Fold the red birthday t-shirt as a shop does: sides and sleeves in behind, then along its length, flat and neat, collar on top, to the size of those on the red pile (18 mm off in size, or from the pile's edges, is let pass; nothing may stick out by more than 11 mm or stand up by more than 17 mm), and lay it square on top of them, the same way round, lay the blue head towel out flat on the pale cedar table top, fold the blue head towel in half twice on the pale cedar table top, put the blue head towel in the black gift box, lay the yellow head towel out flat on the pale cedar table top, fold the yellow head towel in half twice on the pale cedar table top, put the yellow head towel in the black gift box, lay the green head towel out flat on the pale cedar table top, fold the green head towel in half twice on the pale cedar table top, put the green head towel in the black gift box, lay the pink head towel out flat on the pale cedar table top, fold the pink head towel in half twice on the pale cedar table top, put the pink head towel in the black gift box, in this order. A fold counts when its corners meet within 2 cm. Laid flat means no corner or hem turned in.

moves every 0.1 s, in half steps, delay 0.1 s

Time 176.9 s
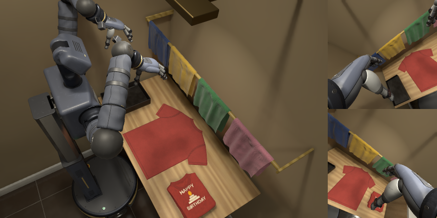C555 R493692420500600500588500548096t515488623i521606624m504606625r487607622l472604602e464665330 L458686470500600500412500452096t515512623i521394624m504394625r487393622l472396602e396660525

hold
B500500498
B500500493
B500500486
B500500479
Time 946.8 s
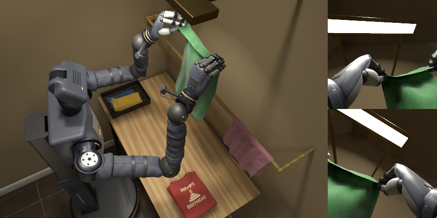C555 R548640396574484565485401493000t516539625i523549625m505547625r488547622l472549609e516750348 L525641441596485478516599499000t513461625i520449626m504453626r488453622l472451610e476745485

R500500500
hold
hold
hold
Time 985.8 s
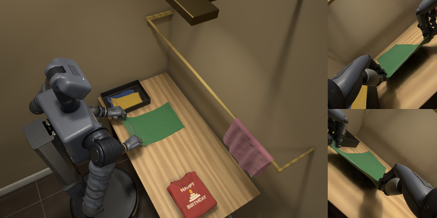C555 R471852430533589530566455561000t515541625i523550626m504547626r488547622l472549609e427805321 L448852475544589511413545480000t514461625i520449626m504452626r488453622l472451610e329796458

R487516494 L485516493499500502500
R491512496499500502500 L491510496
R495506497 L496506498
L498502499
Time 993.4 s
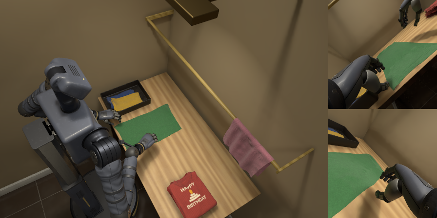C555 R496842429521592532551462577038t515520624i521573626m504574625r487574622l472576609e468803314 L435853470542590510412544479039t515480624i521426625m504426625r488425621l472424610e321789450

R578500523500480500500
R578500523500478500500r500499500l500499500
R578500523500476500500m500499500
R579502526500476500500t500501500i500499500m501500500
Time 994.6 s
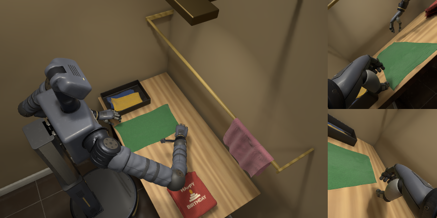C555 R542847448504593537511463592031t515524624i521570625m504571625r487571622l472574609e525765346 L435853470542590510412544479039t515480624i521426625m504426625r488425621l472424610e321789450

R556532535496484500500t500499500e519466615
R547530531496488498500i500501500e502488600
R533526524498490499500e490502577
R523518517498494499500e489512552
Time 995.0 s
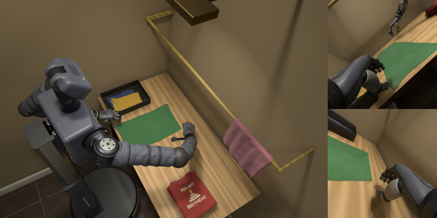C555 R552853455501594535503465594032t515524624i521570625m504570625r487571622l472573609e527761363 L435853470542590510412544479039t515480624i521426625m504426625r488425621l472424610e321789450

R513510510498496499500
hold
hold
R494496493500504500500
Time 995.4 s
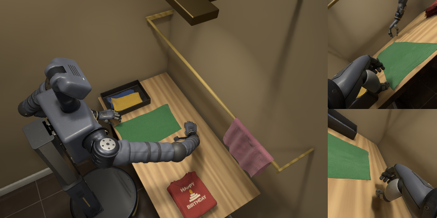C555 R554855457500594535500465594032t515524624i521570625m504570625r487571622l472573609e526763371 L435853470542590510412544479039t515480624i521426625m504426625r488425621l472424610e321789450

R486490487498506499500
R476482480497508501500
R467476476497510501500r500501500
R456472471496514500500
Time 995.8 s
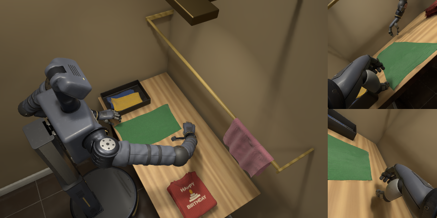C555 R550852454501594533505467594032t515524624i521570625m504570625r487571622l472573609e527761365 L435853470542590510412544479039t515480624i521426625m504426625r488425621l472424610e321789450

R449470467496516500500t500499500i500501500m500501500
R445470468495516502500
R445474468495516502500r500501500l501501500
R444480469496516500500t500499500
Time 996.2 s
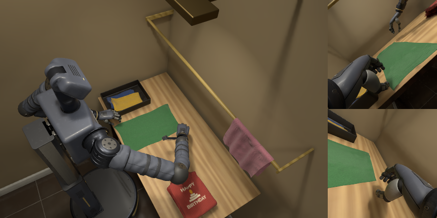C555 R540846447504595529516470594033t515523624i521571625m504571625r487571622l472573609e526764345 L435853470542590510412544479039t515480624i521426625m504426625r488425621l472424610e321789450

R445488470496516500500t500499500i500501500m500501500
R444492474497518501500l500501500
R441494475500520500500t500498500i500501500m500502500r500501500
R436496477500520500500i500501500m500501500
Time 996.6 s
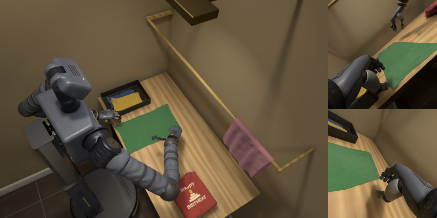C555 R526843439508596526530473591035t515522624i521572625m504572625r487573622l473575609e513778328 L435853470542590510412544479039t515480624i521426625m504426625r488425621l472424610e321789450

R435498479500520500500i500501500m500501500r500502500l500501500
R433498482500520500500i500501500m500501500
R432498484500520500500t500499500i500501500l500502500
R432498486501520498500i500501500m500501500e454538490
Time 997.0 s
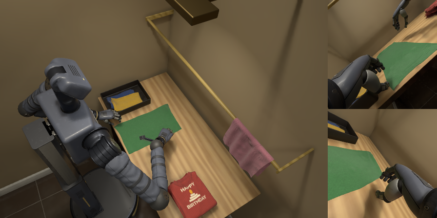C555 R514843435512596525542473587038t515521624i521573625m504573625r487574622l473575609e505786324 L435853470542590510412544479039t515480624i521426625m504426625r488425621l472424610e321789450

R429500487500520500500t500498500i500502500m500501500r500501500l500502500
R432500486500520500500m500501500
R433500487500520500500t501498500m500502500r500502500l500501500 Lt500501500i500499500m500499500r500499500l500499500
R433502487501518498500i500501500l500501500 L500500500499500502500
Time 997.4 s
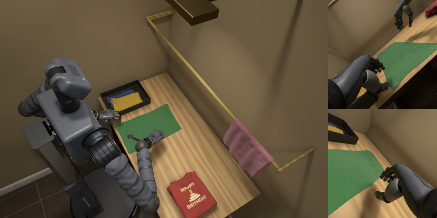C555 R499842432516596523554472579041t514519624i521575625m504575625r487575622l473577609e495794322 L435853470542590510412544479039t515480624i521426625m504426625r488425621l472424610e321789450

R431504488501514498500t500498500i500501500m500502500r500502500l500502500 Lt500502500i500498500m500498500r500498500l500498500
R429510491501510498500i500501500 L500502500500500504500
R428514493501510498500t500498500i500502500m500501500l500502500e445528505 L498502499499500506500t500502500i500498500m500498500r500498500l500498500
R426520492502510496500m500501500r500501500e443526504 L498502499
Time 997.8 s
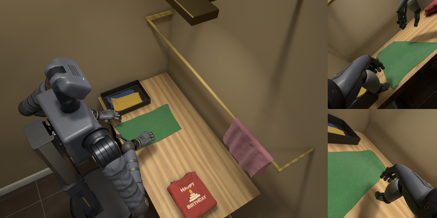C555 R483844429519596522562471572045t515517624i521576625m504577625r487577622l473580609e479803322 L435853470539591510411541479043t514482624i521424625m504424625r487423621l472421610e321789452

R428522493504510497500t500498500i500502500m500502500r500502500l500501500 L498506499498498504500t501502500i500498500r500498500l500498500
R430526494504510497500 L496508498497498505500i500499500m500499500r500499500
R433530493504510497500t500498500i500502500r500502500l500502500 L496508498499500506500t500502500i500498500m500498500r500498500l500498500
R440534492501508498500i500501500m500501500 L496510498500500504500t500502500i500499500r500499500
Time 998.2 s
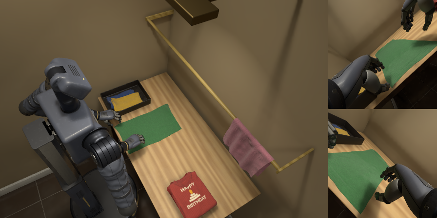C555 R470848428523595523567468567048t515515624i521578625m504579625r487579622l473580610e469807322 L434854469537593509410538478046t515484624i521422625m504422625r487422621l472420610e321789452

R447536491501508498500i500501500 L496512498498500504500i500499500r500499500
R457542489503508499500e465506504 L496520498498500504500
R465548486e477504502 L495528497
R479550488500502500500e488502503 L497536496499500502500
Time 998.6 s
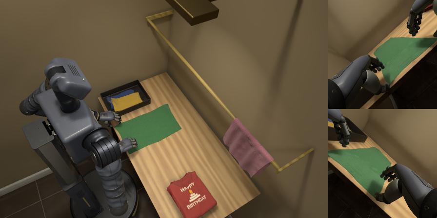C555 R459857426525594523570466563050t515514624i521579625m504579625r487580622l472582610e458809323 L433858469534594508409535478049t515485624i521421625m504421625r487421621l472419610e322789453

R490546493 L499540497
R496536498 L500534500
R500526500 L500526500
R502514501 L500514500
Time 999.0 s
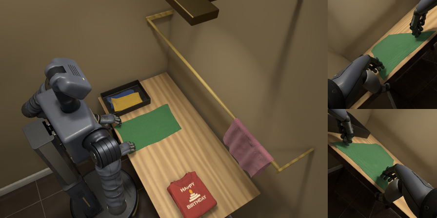C555 R457866425526594523570466562050t515514624i521579625m504579625r487580622l472582610e456810324 L433866469534594508409535478049t515485624i521421625m504421625r487421621l472419610e324793451

hold
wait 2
R500500500
R500502500 L500502500
Rm500501500 L500504500
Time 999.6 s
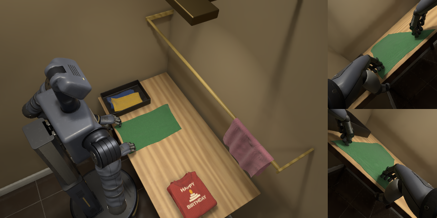C555 R457867425525594523570466563050t515514624i521579625m504579625r487580622l472582610e456810325 L433867469534594508409535478049t515485624i521421625m504421625r487421621l472419610e325793450

R500504500 L500504500
L500504500
R500504500500500500500
L500504500
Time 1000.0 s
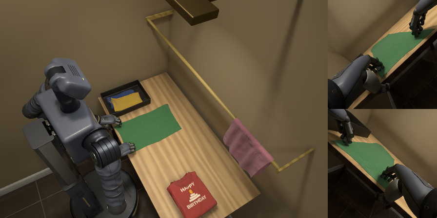C555 R457867425526594523570465562050t515514624i521579625m504580625r487580622l472582610e456810325 L433867469534594508409535478049t515485624i521421625m504421625r487421621l472419610e325793450

R500502500
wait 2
R500502500500500500500t500503500i500499500r500495500l500494500 L498504499500500500500t500499500i500501500m500502500r500501500l501501500
R498502499501500498500t501507500i500496500m500498500 Lt500497500i500503500m500504500r500503500l501502500
R496502498504500497500t500501500i500499500m500500501l500496500 L496504498501500498500t500495500i500502500m500501500r500505500l500505500
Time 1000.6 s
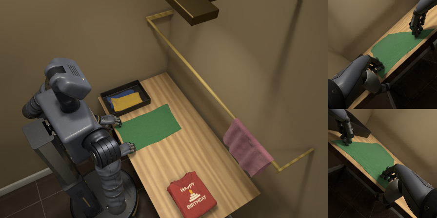C555 R457867425526594523570465562049t515515624i521579625m504580625r487577622l472579610e455810325 L433867469535593509409536478049t515485624i521422625m504420625r487421621l472419610e325793449

R494502499504500495500t500505500i500497500m500498500r500497500l500498500 L495504497502500496500t500497500i500503500m500503500r500503500l500501500
R492502498505498494500t500502500i500497500m500497500r500499500 L494502495503500495500t500497500i500504500m500505500r500503500l500503500
R492500498507500494500t500504500i500495500m500495500r500497500l500497500 L494502495501500494500t500496500i500505500r500504500l500503500
R495500497507500494500i500495500m500495500 L494502495502500492500i500505500m500505500
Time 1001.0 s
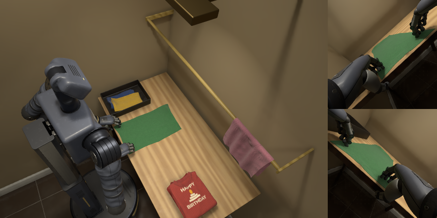C555 R456867424529592526568461561043t515520624i521577625m504579625r487574622l472576610e455810324 L432867468537592510410539478043t515481624i521424625m504422625r487425621l473422610e325793446

R495502497506500492500t500504500i500495500m500495500r500496500l500496500 L493504497502500492500t500496500i500505500m500505500r500504500l500503500
R495502497507500490500i500495500m500495500 L494504495502500490500t500497500m500505500l500503500
R493502497509500491500t500504500i500495500m500495500r500496500l500496500 L493504497503500488500t500497500i500505500m500505500r500504500l500504500
R493502497509500491500m500495500 L492504494503500488500t500497500m500505500
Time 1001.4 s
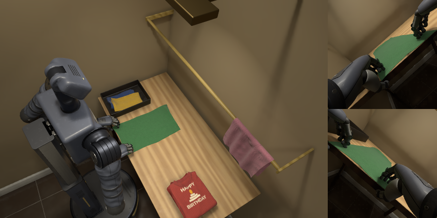C555 R455867424536588531566453559033t515524624i521571626m504573625r487570622l472572610e453810324 L431867467545589511414546479033t515476624i521429626m503427625r487430621l472427610e325793440

R493502497510500489500t500504500i500495500m500494500r500496500l500497500 L494504495502500486500t500496500i500506500m501506500r500504500l500504500
R492502498510500487500m500494500 L494504495503500484500m501506500l500504500
R492502498513500486500t500503499i500497499m500498499r500495500l500495500 L493504497503500484500t500499500i500502500m500501500r500504500l500506500
R493504497511500490500t499502500i500497499m500496499r500499500l500498500 L493504497504500486500t500493499i500505499m500503499r500505500l500506499
